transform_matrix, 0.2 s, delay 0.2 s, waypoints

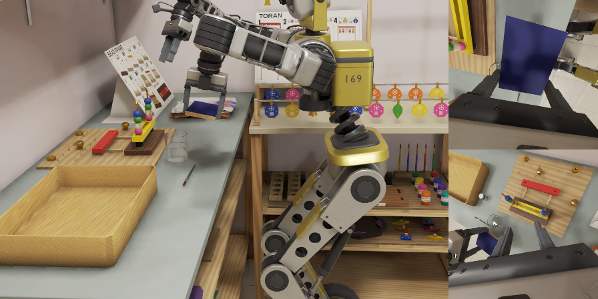R 486 -121 274, 35 38 -86, 56 -82 -14, 45. L 362 61 146, 19 -4 -98, -97 12 -20, 89. Base. Camera 174 1798 591, 7 -95 -31, -100 -6 -4
right matrix: 0.755 0.557 0.346 0.486 0.427 -0.818 0.384 -0.121 0.497 -0.143 -0.856 0.274; gripper: 0.045
left matrix: -0.121 -0.974 0.192 0.362 -0.992 0.115 -0.043 0.061 0.020 -0.196 -0.980 0.146; gripper: 0.089
base: 0.000 0.000 0.000

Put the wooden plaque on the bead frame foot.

right matrix: 0.650 0.742 0.164 0.497 0.590 -0.628 0.508 -0.052 0.480 -0.233 -0.846 0.295
left matrix: -0.294 -0.860 0.416 0.398 -0.956 0.265 -0.127 0.073 -0.001 -0.435 -0.900 0.175; gripper: 0.079
base: 0.000 0.000 0.001
